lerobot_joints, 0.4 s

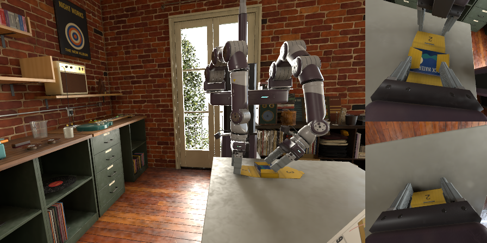R joints -10 63 19 92 -34 7 -40, 419 -141 877, 0 -7 -100, -100 10 -1, 72. L joints -3 60 53 49 73 50 24, 438 1 898, -5 -74 -68, -100 8 -1, 72. Torso joints 884. Base. Camera 1190 -309 1211, -98 -7 -16, -7 100 -4
{"right_j1.pos": -10.3, "right_j2.pos": 63.0, "right_j3.pos": 19.1, "right_j4.pos": 92.5, "right_j5.pos": -34.3, "right_j6.pos": 7.4, "right_j7.pos": -40.0, "right_grip.pos": 77, "left_j1.pos": -3.4, "left_j2.pos": 59.5, "left_j3.pos": 52.9, "left_j4.pos": 49.1, "left_j5.pos": 73.2, "left_j6.pos": 50.4, "left_j7.pos": 23.7, "left_grip.pos": 76, "t1.pos": 883.7, "forward.pos": 0.0, "left.pos": 0.0, "turn_left.pos": 0.0}

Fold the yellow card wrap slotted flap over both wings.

{"right_j1.pos": -7.3, "right_j2.pos": 60.7, "right_j3.pos": 17.5, "right_j4.pos": 96.6, "right_j5.pos": 29.4, "right_j6.pos": 5.0, "right_j7.pos": -106.5, "right_grip.pos": 77, "left_j1.pos": -3.6, "left_j2.pos": 60.0, "left_j3.pos": 53.0, "left_j4.pos": 48.8, "left_j5.pos": 73.4, "left_j6.pos": 49.9, "left_j7.pos": 23.5, "left_grip.pos": 77, "t1.pos": 883.4, "forward.pos": 0.0, "left.pos": 0.1, "turn_left.pos": 0.0}
